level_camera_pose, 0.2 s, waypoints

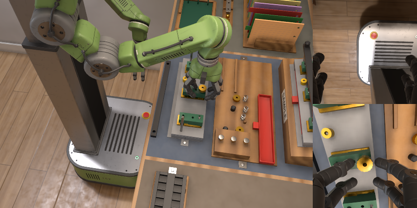R 139 799 589, 0 100 0, 96 0 -27, 32, tips 18 -24 147, 18 24 146, -18 21 146, -18 -21 146. L -74 1090 955, 0 100 0, -16 0 -99, 126, tips 18 74 147, 18 -74 147, -18 -74 147, -18 74 147. Base. Camera 1692, -1 83 56, 100 1 0
R535700397500600500596500473032t500500500i500500500m500500500r500500500 L481773489500600500484500401126t500500500i500500500m500500500r500500500 B500500500

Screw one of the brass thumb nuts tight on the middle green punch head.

R536700397500600500600500508032i500501500m500502501r500498501
